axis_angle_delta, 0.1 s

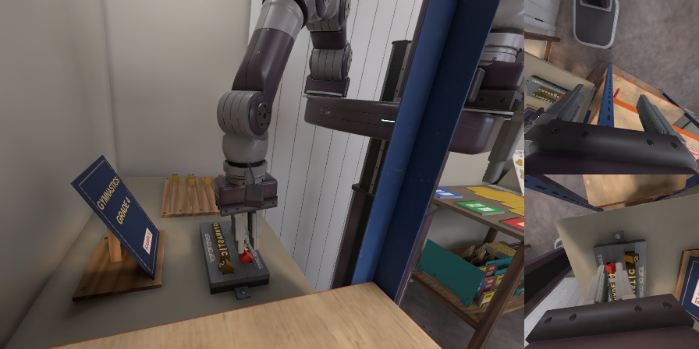R 452 14 920, -10 3 -99, 96 -27 -10, 17. L 269 209 1111, 0 0 -100, 0 100 0, 94. Base. Camera 671 307 1166, -60 -74 -30, -79 60 11

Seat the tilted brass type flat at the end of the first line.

right position: 0.5 0.0 0.3; rotation: 0.12 0.05 0.99 10.8
left position: 0.0 0.0 0.0; rotation: 1.00 0.02 0.07 0.1
base: 0.0 0.0 0.0
